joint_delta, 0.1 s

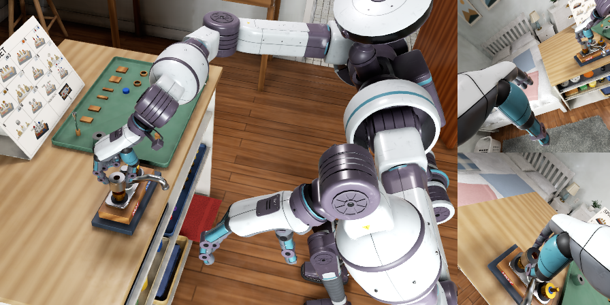R joints 126 -2 -87 76 58 -80 69, 798 307 987, 0 0 -100, 98 19 0, 23, tips 21 28 153, 22 87 155, 9 55 78. L joints 15 78 72 104 87 -108 3, 451 679 1228, 1 0 -100, -100 0 -1, 119, tips 21 14 152, 30 -130 154, 6 -130 154. Torso joints 349. Camera 505 1171 1927, 0 -73 -68, -100 -6 6

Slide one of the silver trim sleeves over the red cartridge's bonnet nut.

R496500498501496502502485t500512498i501488498m500499501
